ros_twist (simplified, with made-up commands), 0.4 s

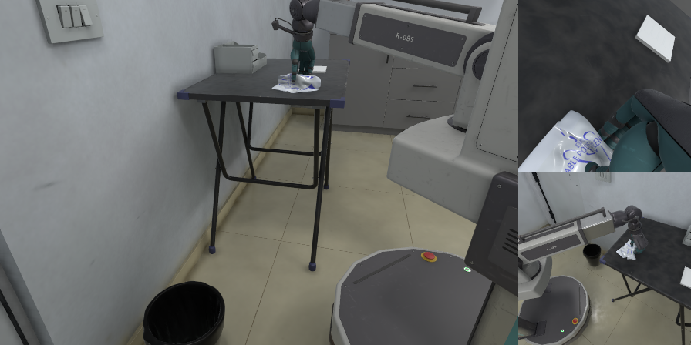R 688 45 778, -19 28 -94, 65 -68 -33, 22, tips 15 21 122, 21 60 122, 4 56 123, -13 62 120, -28 62 108. Camera -280 726 1013, 78 -43 -46, -49 -87 -2

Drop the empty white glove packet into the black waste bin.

twist: {linear: {x: 0.000, y: 0.001, z: 0.000}, angular: {x: 0.00, y: 0.00, z: 0.00}}
gripper: {position: 0.000}
thumb: {thumb_x: 0.000, thumb_y: 0.014, thumb_z: 0.001}
index: {index_x: 0.000, index_y: 0.011, index_z: 0.002}
middle: {middle_x: 0.000, middle_y: 0.000, middle_z: 0.000}
ring: {ring_x: 0.000, ring_y: 0.000, ring_z: 0.000}
little: {little_x: 0.000, little_y: 0.000, little_z: 0.000}
